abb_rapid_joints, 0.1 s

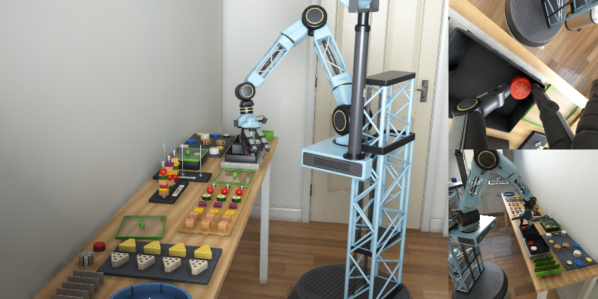R joints 27 32 62 128 -25 45 -100, 446 236 949, -20 10 -97, -86 46 22, 39, tips 0 -37 174, 30 126 155, 0 25 191, -30 126 155. Torso joints 477. Base. Camera -1099 2315 1688, 61 -75 -27, -77 -63 0
MoveAbsJ [26.7,32.4,62.4,128.4,-24.6,44.7,-99.9], vmax, fine, tool0;
g_MoveTo 39.5;
Set_thumb [0.0,-37.5,174.5];
Set_index [30.3,126.2,155.4];
Set_middle [0.0,25.3,191.2];
Set_ring [-30.3,126.2,155.4];
Set_torso [477.1];
Set_base [0.0,0.0,0.0];

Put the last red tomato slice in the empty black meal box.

MoveAbsJ [25.2,33.4,60.6,129.0,-26.2,42.9,-98.9], vmax, fine, tool0;
g_MoveTo 24.9;
Set_thumb [0.0,-35.2,174.0];
Set_index [30.3,126.0,155.4];
Set_middle [0.0,20.4,190.5];
Set_ring [-30.3,126.0,155.4];
Set_base [0.1,0.0,0.0];
